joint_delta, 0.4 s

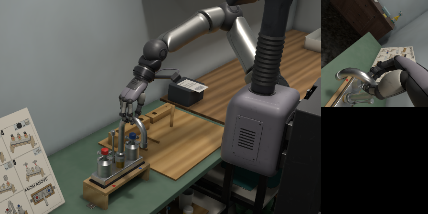R joints 132 29 65 116 -51 -38 -9, 378 91 266, -1 0 -100, 19 98 0, 13, tips 12 26 104, 21 50 106, 6 52 105, -8 37 47. Torso joints 772. Base. Camera -258 1155 928, 41 -79 -45, -87 -49 7

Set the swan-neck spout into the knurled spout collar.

R500500501500501499500507t500496500i500504500m500504500r500500500
